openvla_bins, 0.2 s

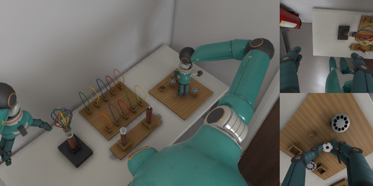R 197 -17 1429, -1 60 80, 10 80 -59, 18, tips 0 -17 145, 12 19 146, -12 18 146. L -338 151 894, -2 60 80, 70 -57 44, 126, tips 0 75 145, 12 -74 147, -12 -74 147. Base. Camera 1155, 0 -60 -80

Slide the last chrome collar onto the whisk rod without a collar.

127 123 120 128 128 128 6 128 128 128 128 127 128 128 127 128 128 128 128 128 128 128 255 128 128 128 128 128 128 128 128 128 128 128 128
